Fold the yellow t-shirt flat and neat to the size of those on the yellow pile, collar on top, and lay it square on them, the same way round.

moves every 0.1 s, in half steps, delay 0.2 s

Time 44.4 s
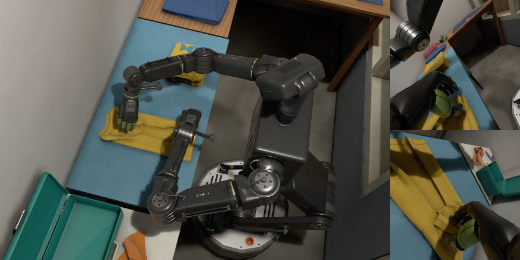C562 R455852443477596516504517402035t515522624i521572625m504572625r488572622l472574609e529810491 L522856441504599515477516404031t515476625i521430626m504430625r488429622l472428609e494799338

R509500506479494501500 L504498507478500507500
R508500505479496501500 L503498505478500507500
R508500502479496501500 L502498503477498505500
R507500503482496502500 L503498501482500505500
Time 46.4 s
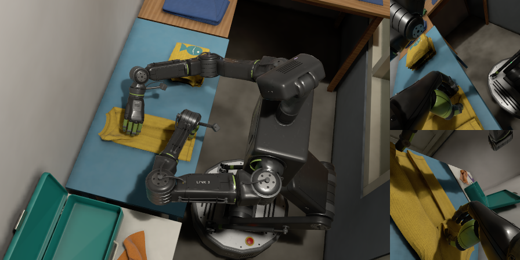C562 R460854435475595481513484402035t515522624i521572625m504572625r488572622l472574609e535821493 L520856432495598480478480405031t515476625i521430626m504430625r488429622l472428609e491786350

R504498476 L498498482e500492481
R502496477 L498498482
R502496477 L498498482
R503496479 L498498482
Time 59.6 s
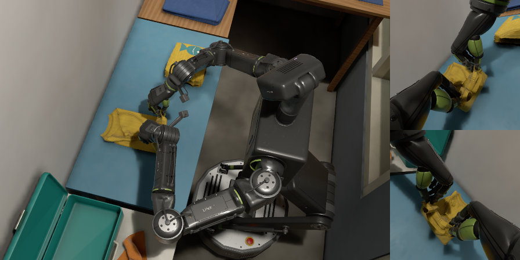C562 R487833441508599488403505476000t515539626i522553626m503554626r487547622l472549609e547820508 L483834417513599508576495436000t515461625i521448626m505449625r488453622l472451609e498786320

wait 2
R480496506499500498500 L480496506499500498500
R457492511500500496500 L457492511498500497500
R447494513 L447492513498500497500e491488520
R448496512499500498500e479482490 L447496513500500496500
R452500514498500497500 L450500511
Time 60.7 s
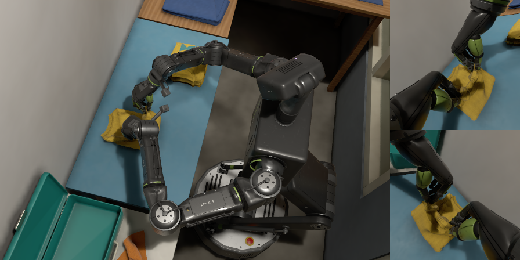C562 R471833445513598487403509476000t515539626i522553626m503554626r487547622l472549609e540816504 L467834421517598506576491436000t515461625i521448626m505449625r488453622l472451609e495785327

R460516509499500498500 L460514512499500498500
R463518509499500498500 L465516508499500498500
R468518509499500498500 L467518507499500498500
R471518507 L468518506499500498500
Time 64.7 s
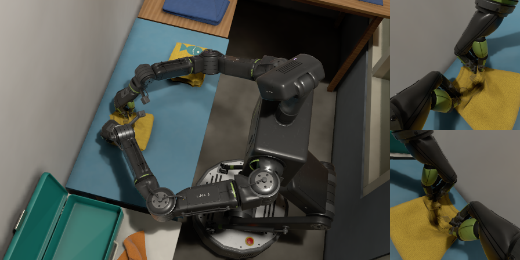C562 R452852449510599488403506476000t515539626i522553627m503554626r488547622l472549609e537820497 L446854426514599507576494436000t515461625i521448626m505449625r488453622l472451609e493795339

hold
hold
hold
R502498499501500502500t504537482i497479491m501489495r500501500l500501500 L502496499499500503500t504468484i498519491m500508496r500499500l500499500
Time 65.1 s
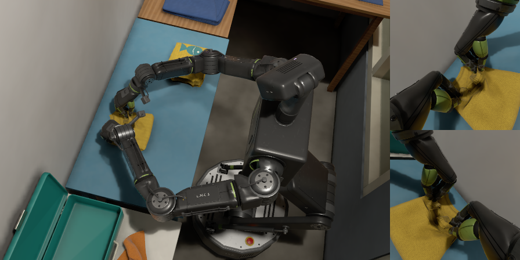C562 R452852450510599488403507476000t515539626i522553627m503554626r488547622l472549609e537820497 L446854426514599507576494436000t515461625i521448626m505449625r488453622l472451609e493795339

Rt502521490i498494497m501498497r499508500l497508501 Lt502483492i499507497m499498499r499492501l499493501
R503498501500500504500t501495498i499512500m501511499r499519502l498521501 L502496499500500504500t500506499i500488500m499489500r499483501l498481501
R501498502500500504500t500479500i500519499m501516500r500528501l500523500 L502498499500500504500t500521500i499480500m499477501r499472501l500474500
R501496502500500504500t500476500i500518499m500514499r501520500 L503498498500500504500t500525501i500481499m500480500r501481499
R502496499502500506500i500513499m500512500r501509498l501508499 L504496500503500505500t500517501i500486499m500487500l502490499
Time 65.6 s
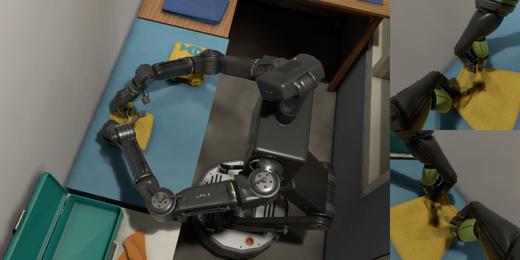C562 R452852449508599489403505476003t515540624i521557627m504558625r487556623l470558610e538820497 L446853425512599507576495435000t515459623i521445626m504445625r487445623l471443610e493795339

R502496499502500506500t500494499i500505499r500502498l502506499 L503496501503500505500t500506500r501497499l501497499
R502498499502500506500m500503501r500501499 L502496499502500506500i500498500m500499500
R500498500502500506500t500501500l501502500 L502498499502500506500t500499500
R502496499502500506500 L502498499502500506500
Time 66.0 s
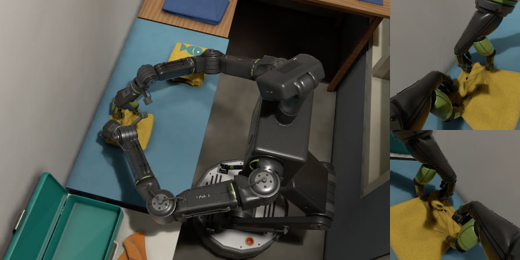C562 R452852450504599489403501476043t515517624i521576625m504575625r487575622l471575609e539821498 L446853426509599508576499435043t515482624i521425625m504425625r488426622l472423609e494795337

R503496501502500506500i500499500m500500499 L503496501502500506500
L503496501502500506500
R500496500502500503500 L502498499500500504500
R500496500502500506500 L502498499500500504500
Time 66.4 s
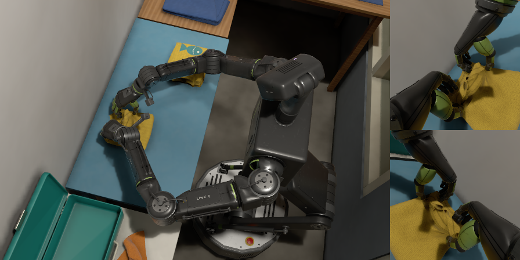C562 R452851450500600490403497476042t515518624i521576625m504575626r487575621l472578609e540822499 L446853426504599509576503435042t515482624i521425625m504425625r488424622l472423609e494796336

hold
R502498499501500502500 L502498499499500503500
R502498499501500502500
R502498499
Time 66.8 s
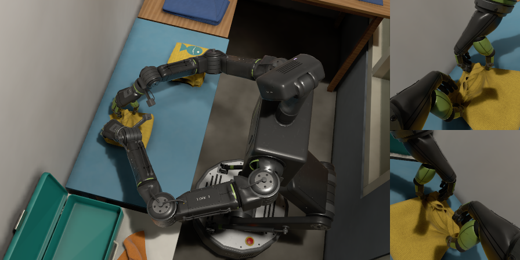C562 R452851450496600491403494476042t515518624i521575625m504575625r487576621l472577609e541823499 L446853426501600510576506435042t515482624i521425625m504425625r488424622l472423609e494796335

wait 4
R502496499
hold
hold
hold
R506494498499502506500t500505500i500496500m500496500r500495500l500496500 L506494498503498505500t500495500i500505500m500505500r500506500l500506500
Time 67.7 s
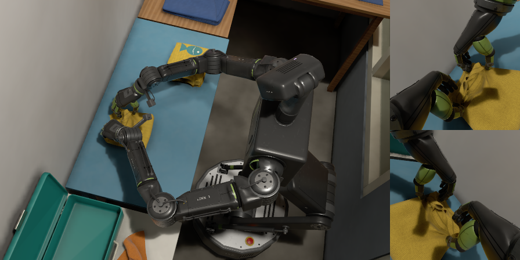C562 R451851450496600492403494476042t515518624i521575625m504575625r487576621l472577609e541823499 L446853426500600509576506435042t515482624i521425625m504425625r488424622l472423609e494796335

R509490499498504511500e513504513 L509492496508496509500
R512490500498504511500i500496500m500496500r500495500l500496500 L511492495508496509500t500495500i500505500m500505500
R510492501498504511500t500504499m500499500r500496500l500495500 L509492496508498509500i500501500m500501500r500505500l500504500
R509494499499504513500t501517496i500492498m500496499r500496500l500495500 L508492497508496509500t501487497i500507499m500503499r500505500l500504500
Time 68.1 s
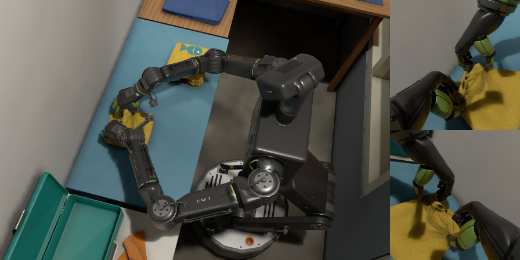C562 R452850450491599490403489478034t515522624i521571625m504572625r487571621l472574609e542823501 L446852425496599513577511437033t515477624i521429625m504429625r488430622l472428609e495797333

R509494499499504513500t503528491i499486496m500493498 L508494497509496511500t502476493i500512497m500506498l500504500e506510484
R509494499497502514500t500497502i500501501m500499501r500501500l500501500 L509496496508496512500t502478493i499512497m500507498r500503500l501503500e506508484
R509496499497502514500t499486504 L509496496508496512500t500492498i500505499r500503500l501504500
R508498497499504513500r500502500 L508498497507498510500t498519506i500490503m500496502r500495500l500496500
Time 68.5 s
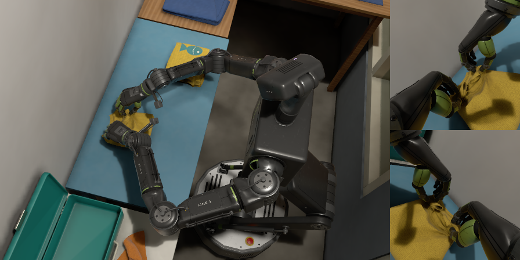C562 R454849449482598489404480481006t517543619i520560622m504566624r488567621l472569609e546826503 L448851425488598519577521440008t517460620i521439623m504434624r488435622l472432609e496799329

R507500496499502510500 L506500498505498508500t498521506
R507504496501502509500t500498500 L507502503504498507500
R505504497501502509500 L507506503504498507500
R504506495499502510500 L507504503505498508500
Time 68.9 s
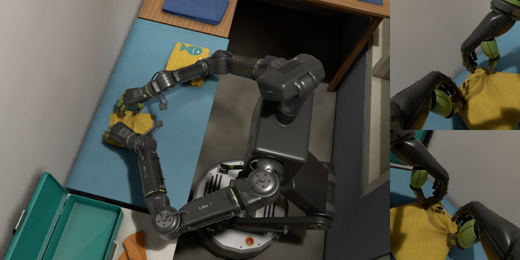C562 R455849449472595488406470483029t515525624i521569626m504569626r487569621l472571609e551830504 L449851425480595523577530443027t515473624i521432626m504432625r488431622l472429609e498803326

R506504494499502510500 L508504502505498508500
R504504495500502507500 L506502501504498507500
R502502499499500506500 L503502501503500505500
R498500501499500503500 L498500501502500503500
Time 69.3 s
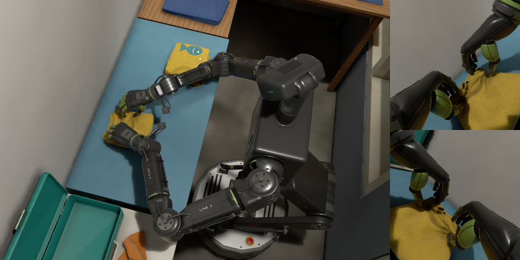C562 R455850448466593488408464484029t515525624i521569626m504569626r487569621l472571609e553833503 L450852426475593526576536445029t515475624i521431626m504431625r488430622l472429609e499807326

R497500502 L496500500
R491498501 L492498503
R489498502 L489498502
R488498503 L488498503
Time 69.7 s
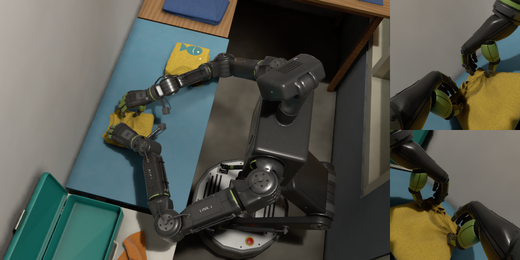C562 R454851448465593488408463485029t515525624i521569626m504569626r487569621l472571609e554833503 L449853426473593527575537445029t515475624i521431626m504431625r488430622l472429609e500808326

R486498504 L485498503
R483498506 L483498504
R483498506 L481498503
R482498505 L481496503
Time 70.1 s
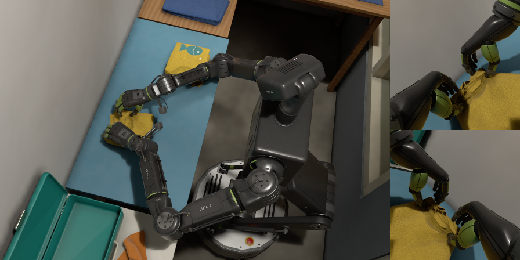C562 R451851449465593488408463484030t515525624i521569626m504569626r487569621l472571609e552832502 L445853427473593527575537445029t515475624i521431626m504431625r488430622l472429609e499808327

R482498505 L482496505
R482496505 L482498505
R483498506 L481498503
R483498506 L482498502
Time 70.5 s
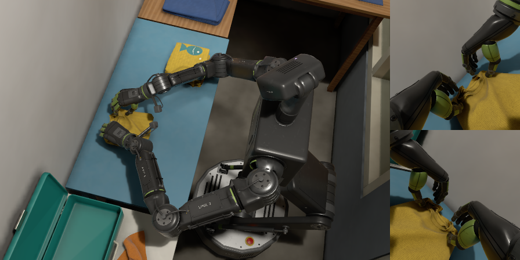C562 R446851450465593488408463484030t515525624i521569626m504569626r487569621l472571609e549831501 L441853428473593527575537445029t515475624i521431626m504431625r488430622l472429609e498807329

R484498505 L483498504
R483498504 L483498504
R482498505 L482498502
R483498506 L479498501e494488513
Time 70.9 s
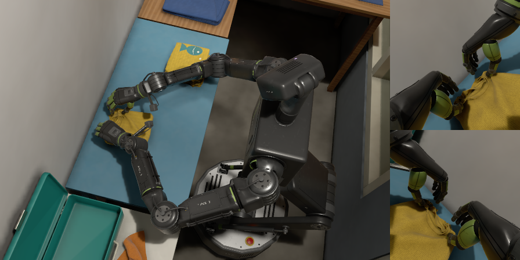C562 R442851451465593488408463484030t515525624i521569626m504569626r487569621l472571609e547830500 L437853428473593527575537445029t515475624i521431626m504431625r488430622l472429609e497806332

R482498509 L481498503
R483498506 L483496504
R486498504 L485498503
R488498503 L487498501
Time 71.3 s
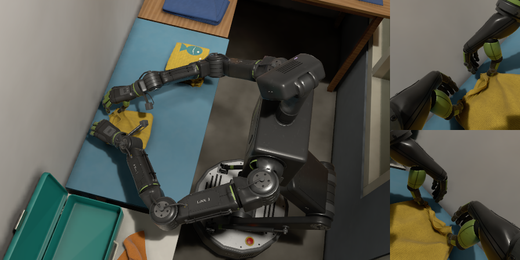C562 R438851453465593488408463484030t515525624i521569626m504569626r487569621l472571609e544828499 L432853429473593527575537445029t515475624i521431626m504431625r488430622l472429609e496804334

R491498504 L491498501
R497496502 L496496500
R500494500 L500494500
R502490499 L502490499
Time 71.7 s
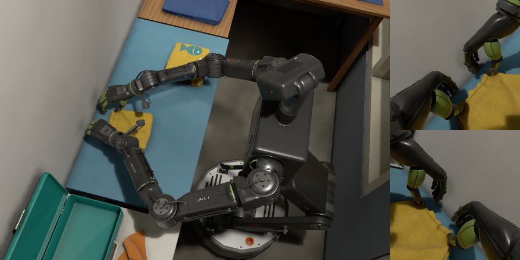C562 R435851454465593488408463484030t515525624i521569626m504569626r487569621l472571609e542827497 L429853429473593527575537445029t515475624i521431626m504431625r488430622l472429609e495804336

R502486499 L503486498
R504480500 L503480498
R504476500 L504478500
R504474500 L507474500
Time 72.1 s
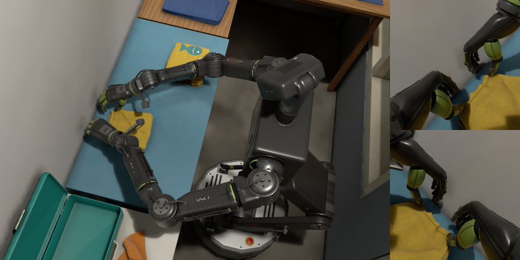C562 R435849454464593488408463484030t515525624i521569626m504569626r487569621l472571609e542826497 L429851429473593527575537446029t515475624i521431626m504431625r488430622l472429609e495803336

R506472498 L508472497
R509472499 L508472497
R509474499 L508474497
R506482498 L506482498
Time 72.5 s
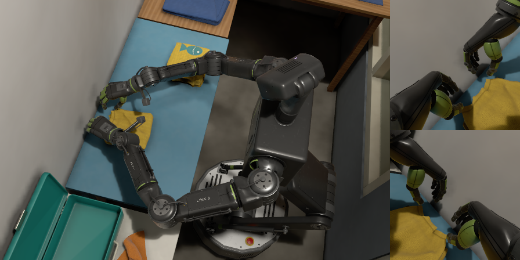C562 R436844453464593489408463485030t515525624i521569626m504569626r487569621l472571609e542825498 L430846429473593527575537446029t515475624i521431626m504431625r488430622l472429609e495800335

L504492500
hold
hold
R508496497t500496500i500504500m500505500r500505500l500505500 L508498497t500505500i500495500m500495500r500496500l500495500
R514496496497502499500 L514496496502498499500
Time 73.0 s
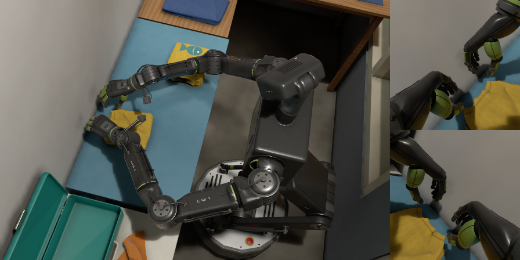C562 R436841453465593489408463485030t515525624i521569626m504569626r487569621l472571609e542824499 L431843429473593527575537446029t515475624i521431626m504431625r488430622l472429609e495799334

R520496494t500496500 L520494494
R523496495499504498500e508502509 L525496494501498497500e501496490
R526496495499504498500i500501500 L526496493501496497500
R527496494499504498500 L529496493501496497500
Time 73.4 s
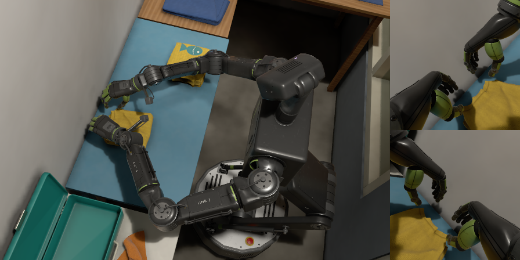C562 R439841452465593488408463486038t515521624i521573626m504574626r487574621l472576609e543825500 L434843428474593527576537447038t515480624i521426626m504427625r488426622l472424609e495799332

R531496492498504497500 L533498493501496497500
R532496491496504498500 L534498490501496497500
R535496492496504498500 L537498491502496496500
R537498491498504497500 L538498489501496494500
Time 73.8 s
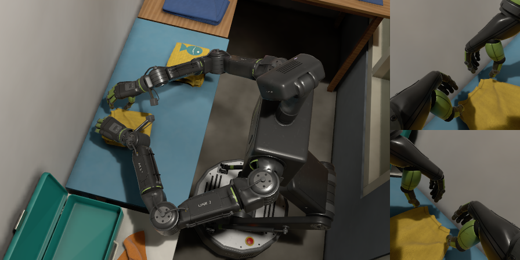C562 R446841451466593487407465490039t515520624i521574626m504574626r487574621l472576609e546827502 L441843426475593527579536450039t515480624i521426626m504427626r488426622l472424609e497800328

R538500489498502497500 L538498489
R538500489499502498500 L540500491501498497500
R540504491499502498500 L542506492501496497500e506504487
R540506491498502497500 L543508489501496497500
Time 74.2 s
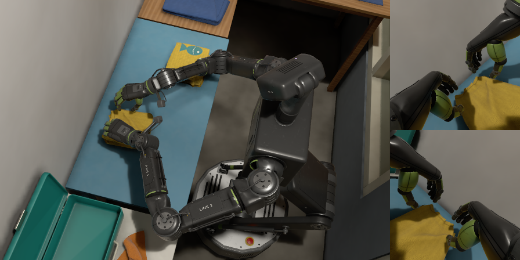C562 R453841449467594486406466493039t515520624i521574626m504574626r487574621l472576609e549828503 L448843425477593527581534452039t515480624i521426626m504427626r488426622l472424609e498801325

R540510491498502497500 L541508490501498497500
R540512491499502498500 L540512491
R537514491499502498500 L540514491501498497500
R535514492499502498500 L538514492
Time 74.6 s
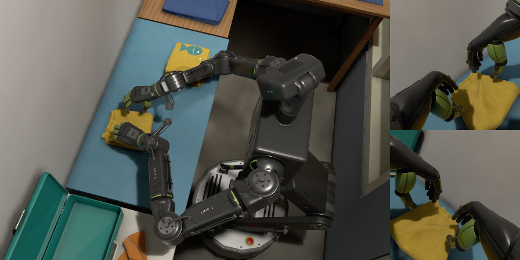C562 R462843447469594485405468495039t515520624i521574626m504574626r487574621l472576609e553831505 L457845422478594527582533454039t515480624i521426626m504427626r488426622l472424609e500803322

R533514493499502498500 L533514493501498497500
R532514494499502498500 L531514492
R527514494 L529514493
R526512495 L527512494499498498500
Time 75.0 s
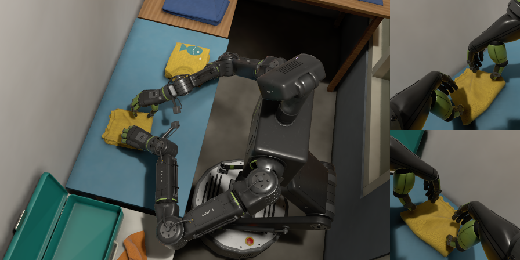C562 R469846446469594485405468497039t515520624i521574626m504574626r487574621l472576609e558834506 L465848421479594527584532455039t515480624i521426626m504427626r488426622l472424609e502806320

R523510495499502498500e510502505 L524510496
R517508496 L519508497
R509504496 Le501500497
hold
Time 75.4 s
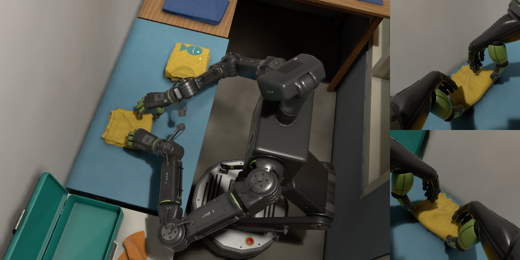C562 R474849445470594485405469498039t515520624i521574626m504574626r487574621l472576609e562836507 L470851420480594527584531456039t515480624i521426626m504427626r488426622l472424609e503809319

hold
hold
R501500502 L503502501
R503504501 L503504501
R503508501 L503508501
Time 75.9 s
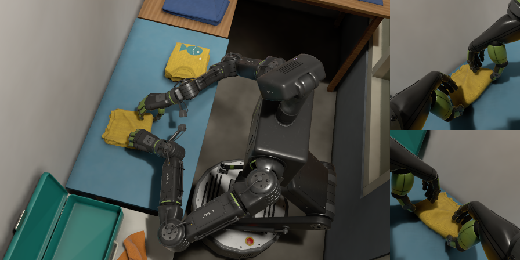C562 R475850445470594485405470498039t515520624i521574626m504574626r487574621l472576609e563836507 L470852420480594527584531456039t515480624i521426626m504427626r488426622l472424609e503809319

R503510501 L502510499
R503510501 L502512499
R502510499 L502512499
R502512499 L504512500
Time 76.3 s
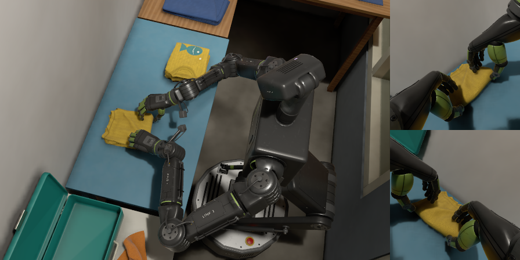C562 R475852445470594485405470498039t515520624i521574626m504574626r487574621l472576609e564837507 L471853420480594527584531456039t515480624i521426626m504427626r488426622l472424609e503810319

R503512498 L504512500
R504510500 L503510501
R503510501 L502508499
R503508501 L502508499
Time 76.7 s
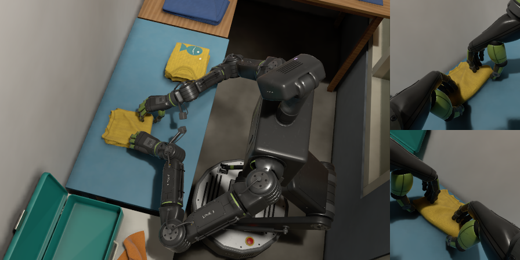C562 R475854445470594485405470498039t515520624i521574626m504574626r487574621l472576609e565838506 L471857420480594527584531456039t515480624i521426626m504427626r488426622l472424609e504812319

R502506499 L502506499
hold
hold
hold
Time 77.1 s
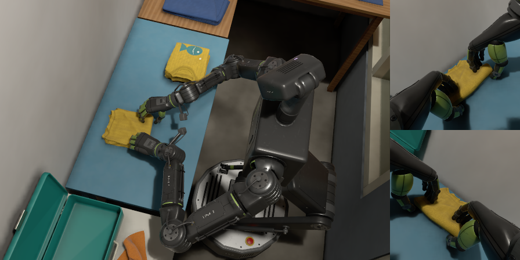C562 R475856445470594485405469498039t515520624i521574626m504574626r487574621l472576609e566839506 L471859420480594527584531456039t515480624i521426626m504426626r488426622l472424609e505813319

hold
Rt500504501i500494500m500494500r500495500l500496500 L500500500t500495500i500507500m500505500r500506500l500506500
R500502500t500504500 L498500501
R498502501t500505500i500494500m500494500r500495500l500496500 L498500501t500495500i500507500m500506500r500506500l501506500
R497502499t500505500i500494500m500494500r500495500l500495500 L498500501t500496500i500507499m500506499r500506500l501505500
R497502499i500494500m500494500r500495500l501495500 L498500501t500496500i500507499m500506499r500506500l500505500
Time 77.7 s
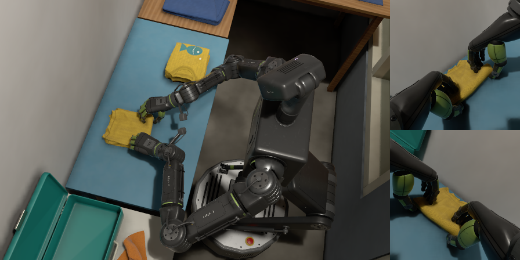C562 R475857445470594485405470498031t515523624i521568626m504569626r487570621l472572609e566839506 L471859420480594527584531456029t515476624i521432626m504431626r488431622l472430609e505814319

Rt500504500i500494500m500494500r500495500l501494500 L498500501t500496500i500506500m500505500r500506499l500505500
R500502500t500505500i500494500m500494500r500495500l500494500 Lt500496500i500504500m500504500r500506499l500505500
R498502501t500505500i500494500m500493499r500495500l500495500 L500500500t500496500i500505500m500505500r500506500l500505500
Rt500505500i500493500m500493499r500495500l500494500 L500500500t500496500i500506500m500505500l500505500
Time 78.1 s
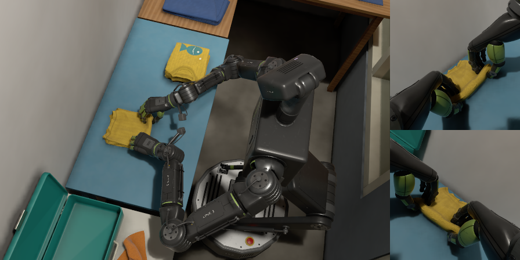C562 R474857445470594485405469498018t515529625i521561626m504563626r487563622l473565609e565839506 L470859420480594527584531456018t515471624i521440626m504437625r488439621l472437609e505814320

R500502500t499506500i500493500m500493499r500495500l500494500 L498502501t500495500i500506500m500505500r500505500l500505500
R498504501t499507499i500492499m500493499r500495500l500494500 Lt500495500i500507500m500506500r500506500l500505500e497494502
R498504501t499508499i500491498m500498499r500495500l500494500 L497502499t500494500i500508499m500506500r500506500l500505500
Rt500505499i500495499m500497499r500491500l500492500 Lt500493499i500509498m500507499r500506500l500505500
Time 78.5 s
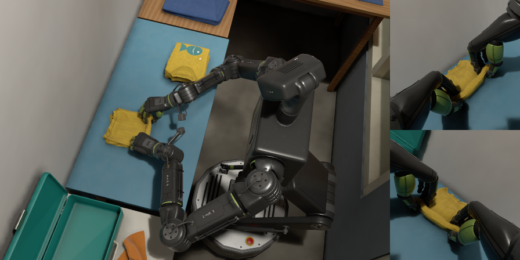C562 R474857445470594485405469498011t516532625i521556627m504559626r487558622l472558610e565839506 L470859420480594527584531456011t515468625i521444626m504441626r488445622l472442609e504814320

R500506500t501517494i499489496m500494497r500491500 L497504499t500496499m500508499r500506499l500505500
Rt502530488i498483493m500490496 Lt500489497i499507498m500504498l500505500
R500506500t504537482i497478490m501489495 Lt501476492i498514495m501507496
Rr502493497 Lt503465485i497520491m501510494
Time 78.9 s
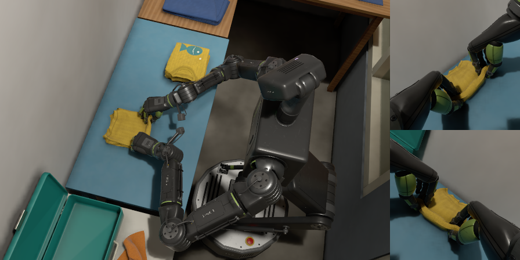C562 R473857445469594485405469498006t516534625i522553626m504556625r487551623l472550610e565839506 L469859421479594527584531456008t516469626i522448626m504445627r487452622l472449609e504813320

Rt503535483 Lt503462482i498522490m501511494
Rr501494497
Rm500491496 Li497522490
Rt503535483
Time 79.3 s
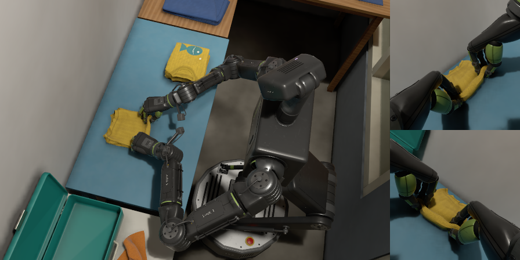C562 R473857445469594485405469498003t517536624i522553627m505554625r488548622l472549610e565839505 L469859421479594527584531456004t516466625i521448626m504446625r487453621l472451609e504813320

hold
hold
Ri497477490m500490496
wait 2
Rt504536483
hold
R503500501501496497500 L500498500499494498500
R503490501501490497500i498477489 L499488498501490497500
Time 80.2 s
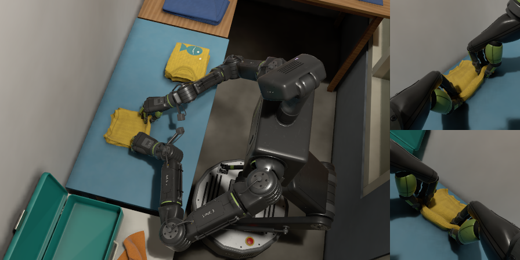C562 R473857445469594485405469498003t516535625i521553626m503554625r487546621l472549610e565839505 L469859421479594527584531456004t516466625i521448626m505446625r487453621l472451609e504813320

R501484502 L499482498499492498500
R501482502 L500480500500496500500
R500478500 L501478502
R499476498499500498500 L500476500499500498500
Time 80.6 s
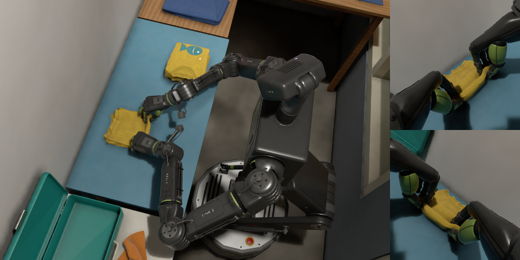C562 R473855445471594484405470494003t516536625i522553627m503553625r488545621l472549610e564837507 L468857420479594526587530460004t516465625i521448626m505446625r487453621l472451609e503813321

R499474498m502490495 L500474500
R498472501499500498500 L500472500501502497500
R498470501499500498500 L497470499
R499468498501500497500 L497468499499500498500
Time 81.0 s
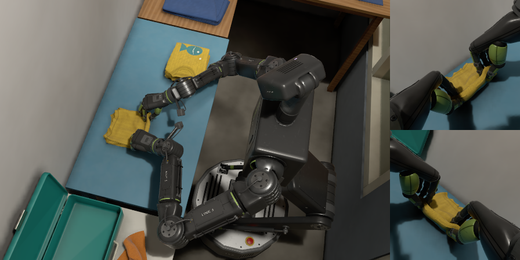C562 R473851445472595483405471494003t516536625i522553627m504554625r488545620l472549610e562835507 L468853421480595526587529460004t516465625i521448626m505446625r487453621l472451609e502810321

R499466498500500496500 L498468501498500497500e489476502
R497466499 L498468501500500496500e489472502
R496466500498500497500 L497466499500500496500
R497464499498500494500 L497464499500502496500
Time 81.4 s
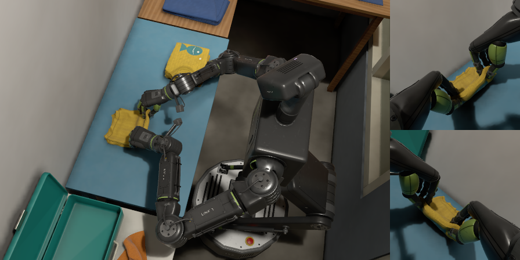C562 R472845445474595483404473494003t517536625i522553626m505554625r488545620l472549610e558832508 L467847421482595525587527460004t516466625i521448626m505446625r487453621l472451609e501806321

R497464499498502494500 L496464500500502496500
R496462500498502494500 L494464502498502494500
R494462502498500494500e474472500 L494462502497502492500
R494462502497500492500 L494462502497502492500
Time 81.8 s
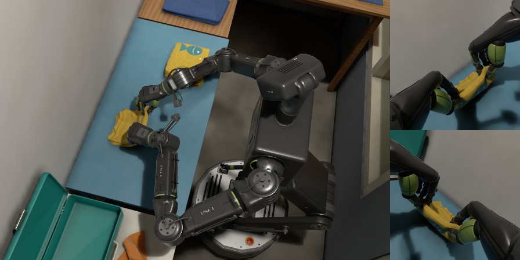C562 R471838445478596482403476495003t517536625i522553626m505554625r488545620l472549610e554829507 L466840421486596525588524459004t516466625i521448626m505446625r487453621l472451609e499801321

R496462500499502491500 L494462502499502491500
R496462500499502491500 L494462502499500491500
R494462499497502492500 L496462500497500492500
R497462499497502492500 L497462499497502492500
